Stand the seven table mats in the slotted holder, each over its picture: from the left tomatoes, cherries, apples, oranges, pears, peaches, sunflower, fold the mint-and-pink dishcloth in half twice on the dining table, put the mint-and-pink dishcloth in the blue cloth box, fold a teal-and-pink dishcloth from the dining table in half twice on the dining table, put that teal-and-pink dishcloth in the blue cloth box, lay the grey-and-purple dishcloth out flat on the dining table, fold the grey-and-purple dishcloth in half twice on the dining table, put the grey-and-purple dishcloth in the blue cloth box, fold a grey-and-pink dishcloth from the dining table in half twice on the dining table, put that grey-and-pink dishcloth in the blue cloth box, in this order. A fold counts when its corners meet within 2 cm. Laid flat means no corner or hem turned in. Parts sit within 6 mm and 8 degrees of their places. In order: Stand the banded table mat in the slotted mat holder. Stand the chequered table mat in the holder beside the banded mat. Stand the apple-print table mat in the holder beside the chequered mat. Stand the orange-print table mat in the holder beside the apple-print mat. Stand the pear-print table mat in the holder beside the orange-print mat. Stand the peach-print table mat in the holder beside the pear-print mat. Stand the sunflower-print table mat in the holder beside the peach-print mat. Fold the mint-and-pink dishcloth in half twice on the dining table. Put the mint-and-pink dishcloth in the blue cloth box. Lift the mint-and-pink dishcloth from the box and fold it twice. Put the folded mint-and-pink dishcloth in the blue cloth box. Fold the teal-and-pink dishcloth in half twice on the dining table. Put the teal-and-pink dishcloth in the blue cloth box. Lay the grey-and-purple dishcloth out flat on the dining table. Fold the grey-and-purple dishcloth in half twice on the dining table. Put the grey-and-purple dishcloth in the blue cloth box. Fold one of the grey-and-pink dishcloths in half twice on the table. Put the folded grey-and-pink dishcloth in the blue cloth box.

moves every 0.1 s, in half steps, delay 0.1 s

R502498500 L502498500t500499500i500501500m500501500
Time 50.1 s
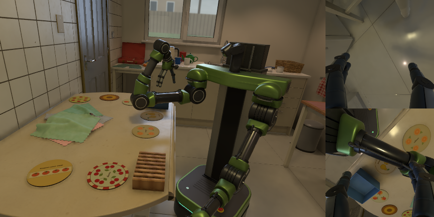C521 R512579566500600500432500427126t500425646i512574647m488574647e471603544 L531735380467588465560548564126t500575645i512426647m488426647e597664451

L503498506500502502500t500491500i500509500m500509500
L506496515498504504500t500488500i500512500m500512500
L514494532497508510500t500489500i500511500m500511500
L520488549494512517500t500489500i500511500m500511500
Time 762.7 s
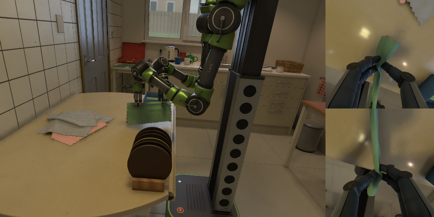C521 R507605540500600501467499594000t500491646i512505647m488505647e576581585 L469605526500600500467500595000t500508646i512494647m488494647e549580477

R511502477 L509502477
R507500489 L506502487
hold
hold
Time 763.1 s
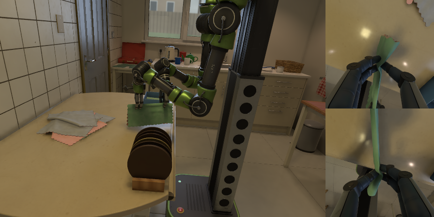C521 R508605536500600500467500594000t500491646i512505647m488505647e576581585 L470606523500600501467499595000t500508646i512494647m488494647e551580476

R502500500
hold
hold
hold
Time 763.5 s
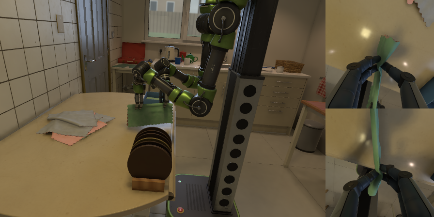C521 R508606536500600500467500594000t500491646i512505647m488505647e576581585 L470606522500600501467500595000t500508646i512494647m488494647e551580476

hold
hold
hold
hold
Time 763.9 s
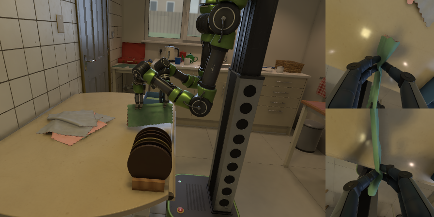C521 R508606536500600500467500594000t500491646i512505647m488505647e576581585 L470606522500600501467500595000t500508646i512494647m488494647e551580476

hold
hold
hold
hold
hold
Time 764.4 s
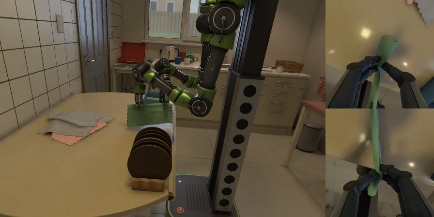C521 R508606536500600500467500594000t500491646i512505647m488505647e576581585 L470606522500600501467500595000t500508646i512494647m488494647e551580476

hold
hold
hold
hold
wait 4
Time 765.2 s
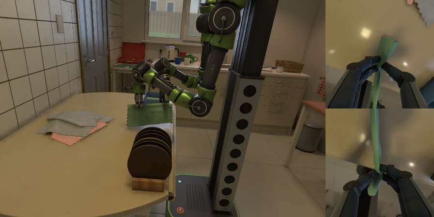C521 R508606536500600500467500594000t500491646i512505647m488505647e576581585 L470606522500600501467500595000t500508646i512494647m488494647e551580476

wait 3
R502504502 L500502502
R499508506 L499508508
R496518516 L496518516
R495528526 L493528523
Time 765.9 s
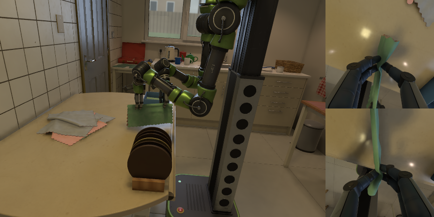C521 R508606536500600500467500594000t500491646i512504646m488505647e576581585 L470607523500600501467500595000t500508646i512495647m488494647e551580476

R492536535 L490534533
R489538543 L487536543
R486536549 L486536549
R486534551 L484534550
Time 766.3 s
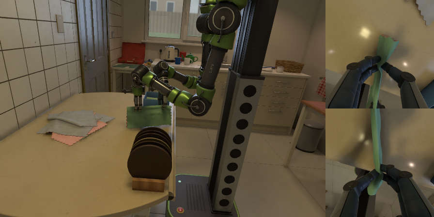C521 R506612542500600500467500594000t500491646i512504646m488505647e579581585 L468612529501600500468500595000t500508646i512495647m488494647e549580478

R484532550 L484530550
R484530550502502500500 L484528548
R484528550 L484526548
R486526549 L484526546
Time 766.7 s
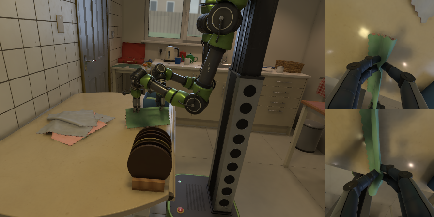C521 R503618551501600500468500595000t500491646i512504646m488505647e580581584 L465618538501600500467500595000t500508646i512495647m488494647e545579481

R487526545500504500500 L484526546
R487526543 L487526543
R487526541502506502500 L487526539
R487528539502504502500 L489526537
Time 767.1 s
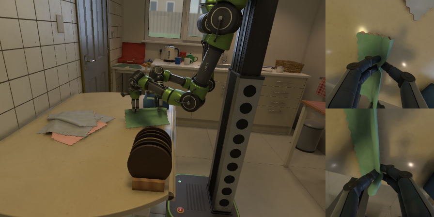C521 R500623559501600500469501595000t500491646i512504646m488505647e579581583 L462623546501600500467500595000t500508646i512495647m488494647e541578485

R489528537502506500500 L487526537
R490528535 L489526537
R490526533500506500500 L490526533
R490524529 L490524529
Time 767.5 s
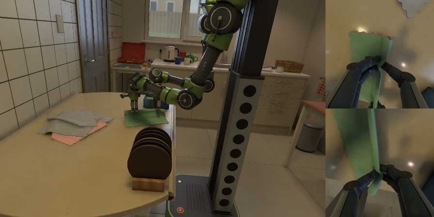C521 R498628565501600500472500596000t500491646i512504646m488505647e578581582 L460628552501600500467500595000t500508646i512494647m488494647e537576488

R493522525500506502500 L493522525
R495522522 L493522523
R495522522502504500500 L493520521
R496522520502504500500i500483491 L494522517
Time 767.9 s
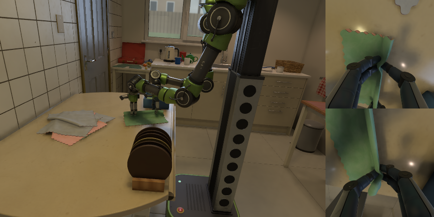C521 R496632570500600500475500597000t500491646i512504646m488505647e578581582 L458632557501600500467500595000t500508646i512494647m488494647e535575491

R494518517 L496518516
R497516512500504500500 L496516514
R497512510 L497512510
R499510508500504500500 L499512508
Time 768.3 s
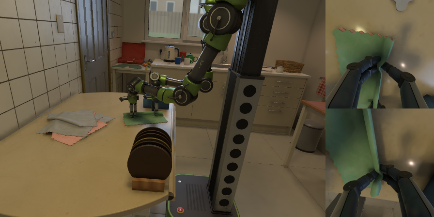C521 R495635573500600500477500597000t500491646i512504646m488505647e577581581 L457635560500600500467500595000t500508646i512494647m488494647e533574493

R499508506 L500508504
hold
R502502500 L500502500
hold
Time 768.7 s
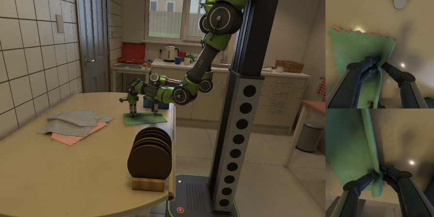C521 R495637574500600500478500598000t500491646i512504646m488505647e577581581 L457637561500600500467500595000t500508646i512495647m488494647e532574493

hold
L502498500
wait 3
R500498504500502500500t500524487i500484491m500480490 L500498502i500518491m500520490
R497498510500504500500t500512493i500495496m500492495 L499498506t500486492i500508495m500510494
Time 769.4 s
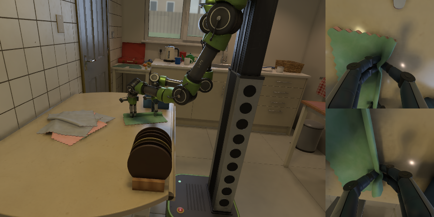C521 R495637574500600500479500598000t500491646i512504646m488505647e577581581 L457637561500600500467500595000t500508646i512494647m488493647e532574493

R497498512500506500500t500488499i500517500m500516500 L497496508t500508498i500489499m500490498
R497498510t500471500i500527501m500527500 L497496508t500524500i500477500m500477500
R499496508500504500500t500467501i500529501m500534500 L499496506t500527500i500473500m500474500
R497496508500504500500t500478500i500524500m500524499 L502498504t500520501i500480501m500481501
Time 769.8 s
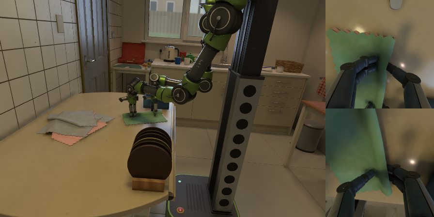C521 R494637576501600500481500598042t500468646i512526647m488527647e576581581 L456637563500600501467500595032t500526645i512477647m488476647e531573495

R499496508500506500500i500513499m500512499 L502498504t500508500i500491500m500492500
R497498508t500498500i500506500 L500498504t500501500
R499498508502504500500 L499496506
R499498508502504500500 L499496506
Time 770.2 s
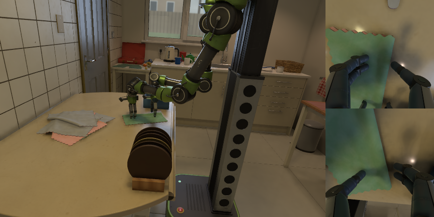C521 R493636578501600500484500599063t500459645i512539647m488539646e576581581 L456636564500600500467500595048t500533645i512468647m488468647e531573495

R499496506 L499496506
R500496504500504502500 L500496504
R500496502 L500496504
R502496500 L500496504
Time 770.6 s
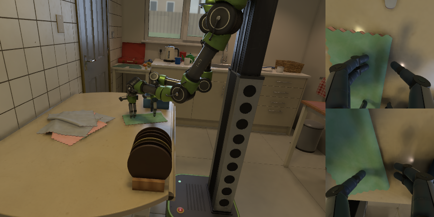C521 R493636579500600500486500599063t500459645i512539647m488539646e576581581 L456636565500600500467500595048t500533645i512468647m488468647e530572496

R502492500500500500500 L500492504
R500486500 L500484502
R500474500 L500470500
R500462500 L498456500
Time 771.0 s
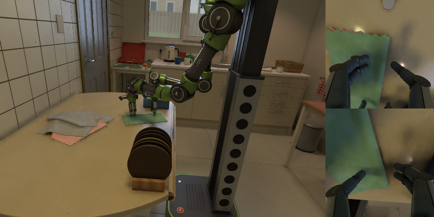C521 R493634579500600500486500599063t500459645i512539647m488539646e576581581 L455634565500600501467500595048t500533645i512468647m488468647e530572496

R498454500500502500500 L497444492500498500500
R494450499500508500500 L495438477500496500500
R484452496500518500500 L491442442502494500500
R476458495500530500500 L487446410504490502500
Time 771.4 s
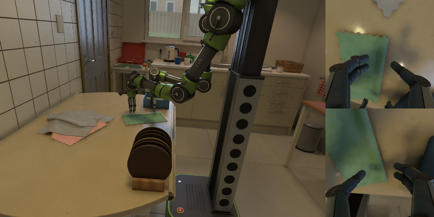C521 R492626579500600500491500600063t500459645i512539647m488539646e574581581 L454624562500600501466499594048t500533645i512468647m488468647e531573495

R469464492500538500500 L484452387506488503500
R467472490500542500500 L481454379506486503500
R463478489500542500500 L481456377506486503500
R459482489500542500500 L483460377506486503500
